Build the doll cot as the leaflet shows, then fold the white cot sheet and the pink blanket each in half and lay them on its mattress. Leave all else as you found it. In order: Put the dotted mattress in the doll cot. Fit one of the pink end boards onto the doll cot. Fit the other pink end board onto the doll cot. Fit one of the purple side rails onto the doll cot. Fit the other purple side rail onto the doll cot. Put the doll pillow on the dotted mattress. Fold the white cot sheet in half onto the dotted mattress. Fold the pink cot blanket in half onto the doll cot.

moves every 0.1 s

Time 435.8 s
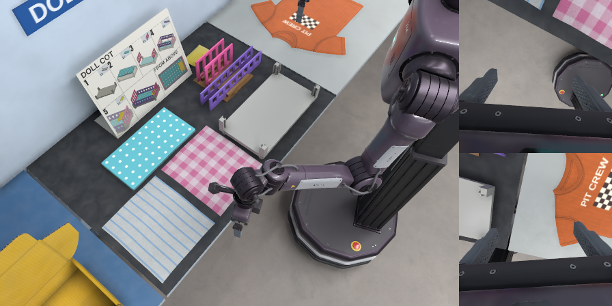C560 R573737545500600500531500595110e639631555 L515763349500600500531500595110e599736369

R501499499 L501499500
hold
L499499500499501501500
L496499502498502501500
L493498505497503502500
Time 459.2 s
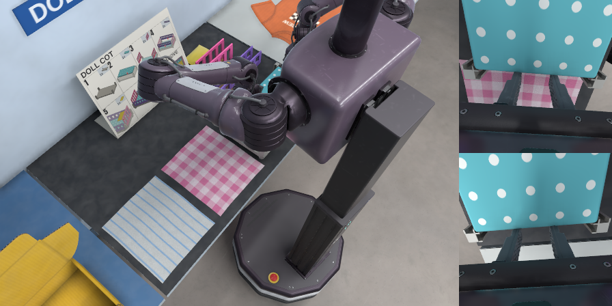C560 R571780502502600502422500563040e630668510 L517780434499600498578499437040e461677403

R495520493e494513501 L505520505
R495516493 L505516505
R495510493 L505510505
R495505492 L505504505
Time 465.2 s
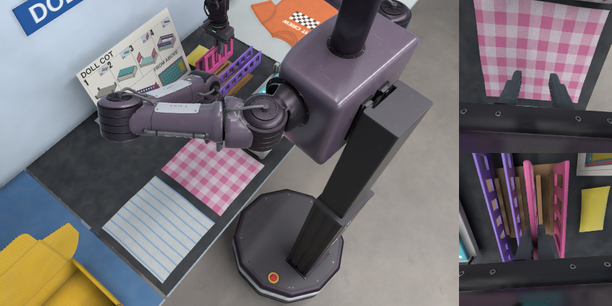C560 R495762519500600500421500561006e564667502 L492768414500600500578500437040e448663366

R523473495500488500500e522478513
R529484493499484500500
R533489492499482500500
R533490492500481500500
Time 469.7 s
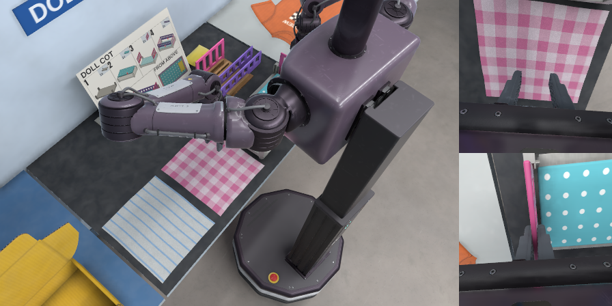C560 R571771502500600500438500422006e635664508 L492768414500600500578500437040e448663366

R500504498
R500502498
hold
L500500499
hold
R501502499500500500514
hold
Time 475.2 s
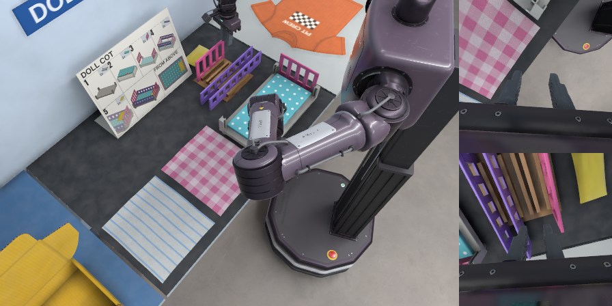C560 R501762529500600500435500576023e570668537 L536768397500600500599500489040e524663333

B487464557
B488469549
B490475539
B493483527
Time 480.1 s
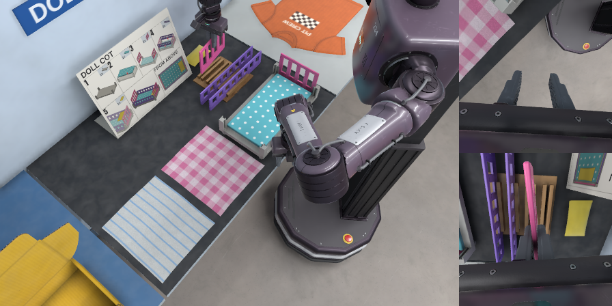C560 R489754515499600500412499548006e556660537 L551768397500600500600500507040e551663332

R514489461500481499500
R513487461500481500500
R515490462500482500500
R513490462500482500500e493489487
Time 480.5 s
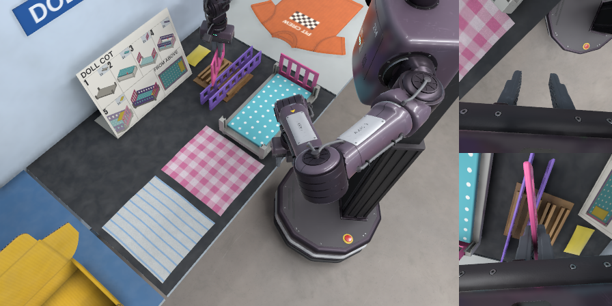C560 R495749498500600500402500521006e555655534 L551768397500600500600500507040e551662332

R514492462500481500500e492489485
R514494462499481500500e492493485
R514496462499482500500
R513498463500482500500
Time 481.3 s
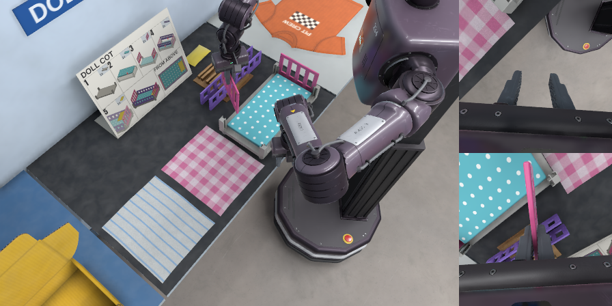C560 R506748464500600500407500464006e547651519 L551768397500600500600500507040e551662332

R514507462499482500500e491501473
R514508462499482500500
R514508463500482500500
R513509463500482500500
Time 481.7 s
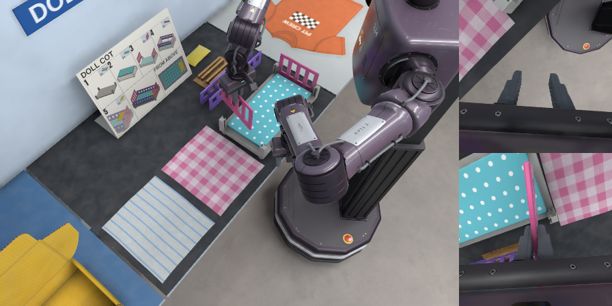C560 R512752447500600500420500439006e544652507 L551768397500600500600500507040e551662332

R513508464500482500500
R511506471499485501500
R508504480499490501500
R505502491500495500500
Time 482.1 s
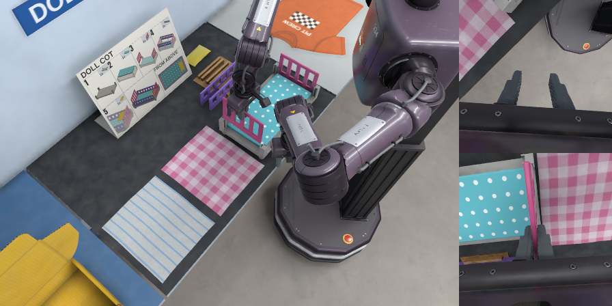C560 R516755433500600500436500423006e542654496 L551768396500600500600500507040e551662332

hold
hold
hold
hold
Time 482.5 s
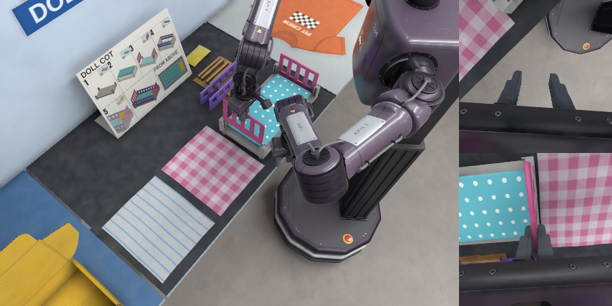C560 R516756433500600500437500422006e542654495 L551768397500600500600500507040e551662332

R501498501
R500499502
hold
hold
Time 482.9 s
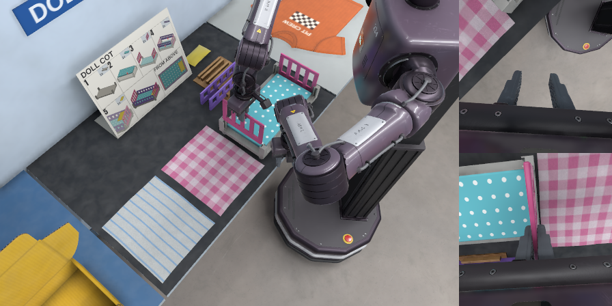C560 R516756433500600500437500422006e542654495 L551768397500600500600500507040e551662332

hold
R502500501
R502502501
R502505502499499500500
R502508502
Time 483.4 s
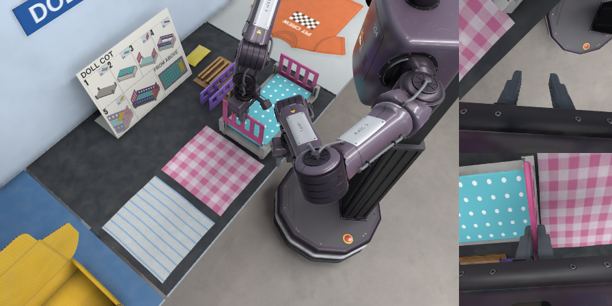C560 R516757433500600500437500422006e542655495 L551768396500600500600500507040e551662332

R502510502
R502512501
R501517501e499508495
R501522501
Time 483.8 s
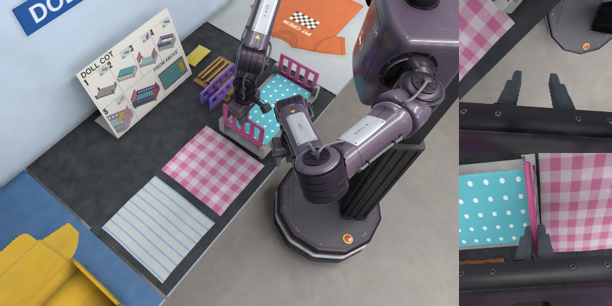C560 R516763434500600500438500422006e542658494 L551768397500600500600500507040e551662332

R502520500
R501515501
R501510501
R501505501
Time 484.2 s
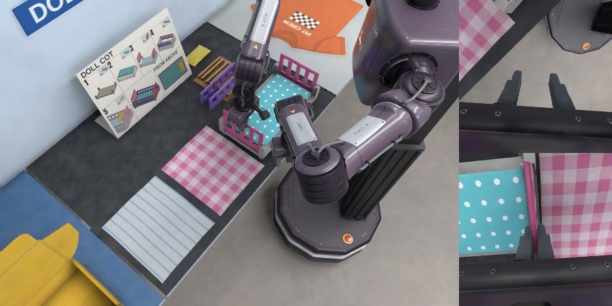C560 R516771434500600500438500422006e542663493 L551768396500600500600500507040e551662332

hold
hold
hold
R502501501500500500514
R502500501
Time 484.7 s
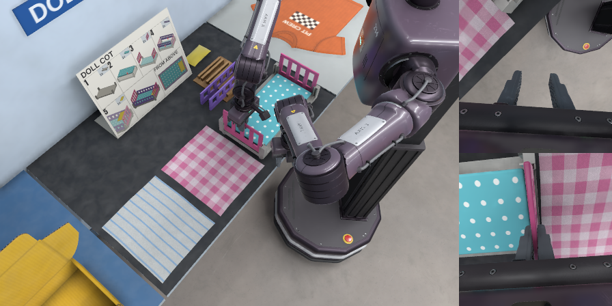C560 R516771433500600500438500422006e542663492 L551768397500600500600500507040e551662332

hold
R501499501
R501497501
R501495501
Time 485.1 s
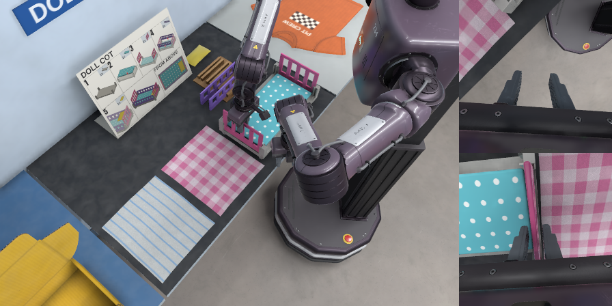C560 R516770433500600500438500422020e542663493 L551768397500600500600500507040e551662332

R502489501
R501480502
R501469504500501500500
R502464507500503500500
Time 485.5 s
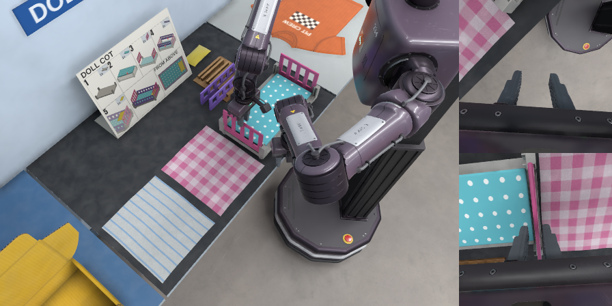C560 R516760434500600500437499423020e542658495 L551768396500600500600500507040e551662332

R502474515500509500500
R502487523500514500500e503492521
R502493528500517500500
R502495529500518499500
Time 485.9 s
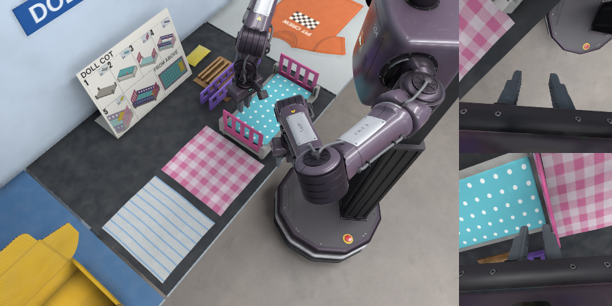C560 R517754444500600500421499438020e543653505 L551768397500600500600500507040e551662332

R502496529500518499500
R502497529500517500503
R502498529500517500500
R502499528500517500500
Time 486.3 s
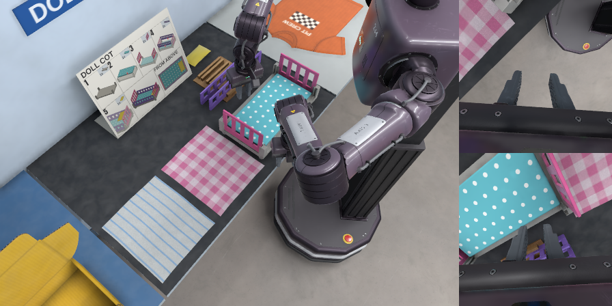C560 R517753457500600499408500462023e546654517 L551768397500600500600500507040e551662332

R502500527500517500500
R502502527500518500500
R502505527500518500500e508502517
R502507527500517500500
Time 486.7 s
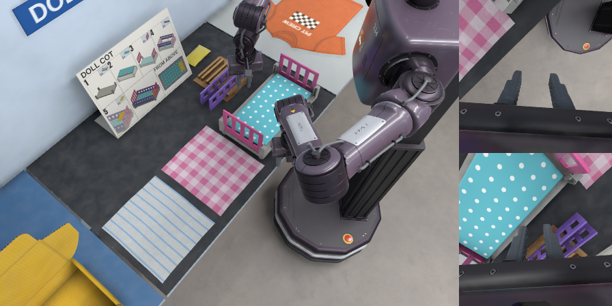C560 R517755469500600499401500488023e550655527 L551768397500600500600500507040e551662332

R501508526500517500500
R502510525500517500500
R502512524500517500500
R502514524500517500500
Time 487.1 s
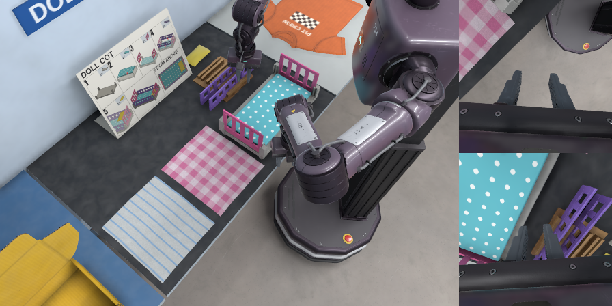C560 R517760480500600499401500515023e555658535 L551768397500600500600500507040e551662332

R502514524500517500500
R502515524500518500500
R501516524500518500500
R502516524501517500500
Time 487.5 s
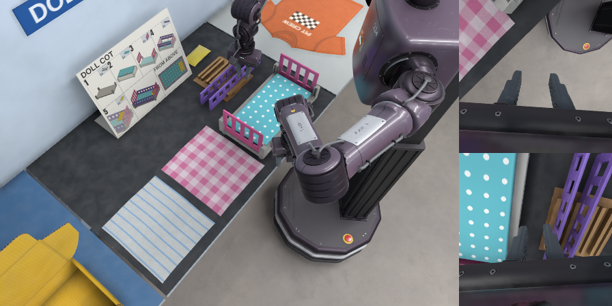C560 R517767491500600499409500541023e559663541 L551768397500600500600500507040e551662332

R502515523501517500500
R502514522500517500500e506506507
R501511518500513500500
R501508513500509500500
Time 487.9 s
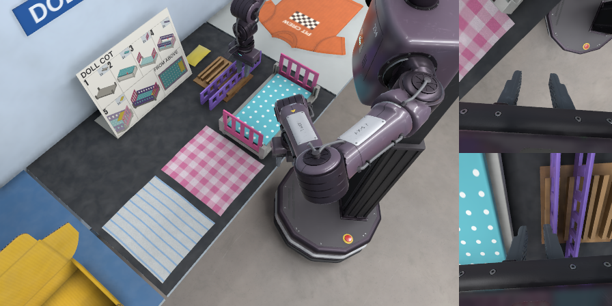C560 R518773499500600500420500560023e563666545 L551768397500600500600500507040e551663332

R501504506
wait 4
R501499499
hold
R501499499
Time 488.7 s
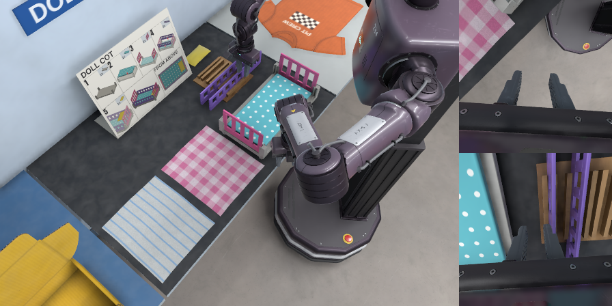C560 R518774500500600500422500562023e563667545 L551768397500600500600500507040e551663332

hold
hold
R496504504500501500500
R490509509
R487516511
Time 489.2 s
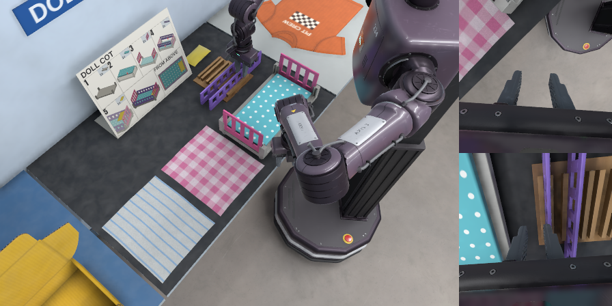C560 R515776502500600500422500563023e562668545 L551768397500600500600500507040e551663332

R488521510500500501500
R493523506
R499522502
R501517500
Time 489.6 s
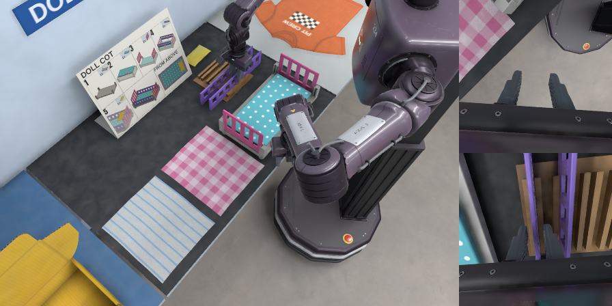C560 R512786505500600500422500563023e560673542 L551768397500600500600500507040e551663332

R501511499
R501505499
R501501500
hold
R501499500500500500477
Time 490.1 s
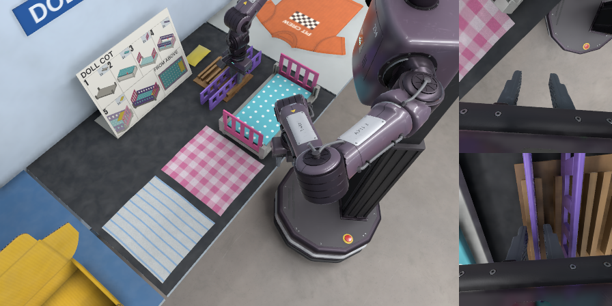C560 R512789505500600500422500563023e560675541 L551768397500600500600500507040e551663332

hold
hold
R501499500
hold
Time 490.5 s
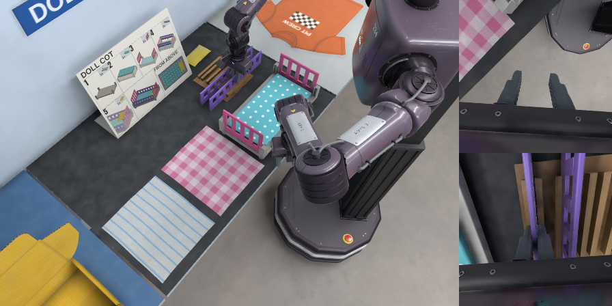C560 R512789505500600500422500563006e560675541 L551768397500600500600500507040e551663332

hold
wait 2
R501494500
R501488500
R501478500e501487503
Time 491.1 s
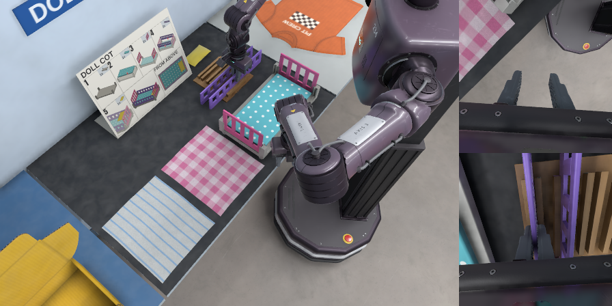C560 R512787505499600500422500563006e560674542 L551768397500600500600500507040e551663332

R502469499e501484504
R505462494e502483505
R509461487e502483504
R514465478e500485501
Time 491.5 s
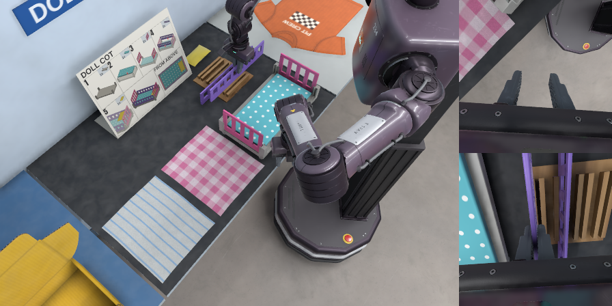C560 R513771502499600500422500563006e562666545 L551768397500600500600500507040e551662332

R519473470e497490497
R522486465e493497492
R522499464e487503487
R517505472
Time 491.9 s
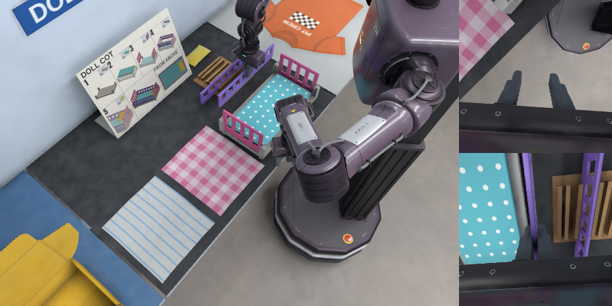C560 R522765487499600500422499563006e560663542 L551768397500600500600500507040e551662332

R512506481
R507503491
hold
hold
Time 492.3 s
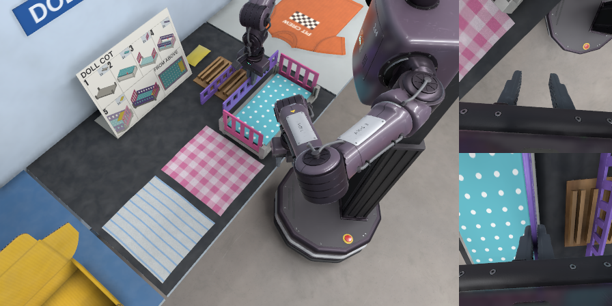C560 R525767482500600500422500563006e558665540 L551768397500600500600500507040e551662332

R501499500
hold
R501501500
R501503500
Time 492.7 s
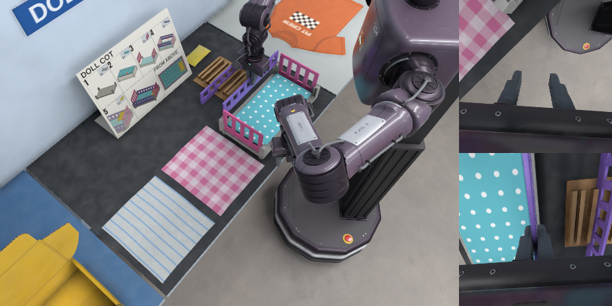C560 R525767482500600500422500563006e558665540 L551768397500600500600500507040e551662332

R502506500
R502508501
R501509501
R501511500
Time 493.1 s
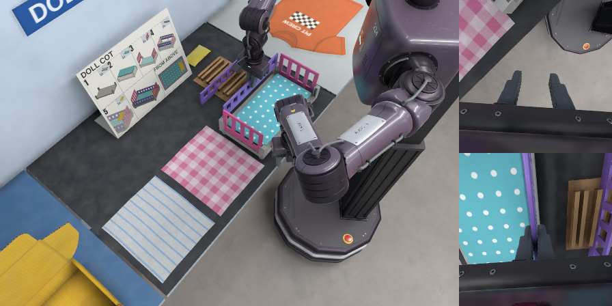C560 R525771483500600500422500563006e558667540 L551768397500600500600500507040e551662332

R501518500
R501522500
R501520500
R501516500
